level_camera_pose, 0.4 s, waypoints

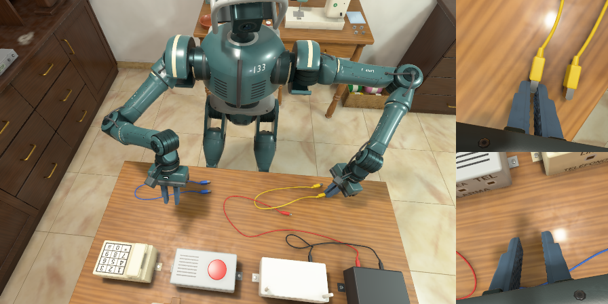R -194 740 315, -5 91 -42, -99 0 11, 24. L 360 873 393, -33 94 -9, -27 0 96, 7. Base. Camera 888, -2 83 56, 100 2 0
R452685329495591458401500511024 L590718348467594491473500596007 B500500500

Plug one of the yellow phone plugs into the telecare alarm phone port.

R453685329498591458400502509027 L589713348467594491473499596000
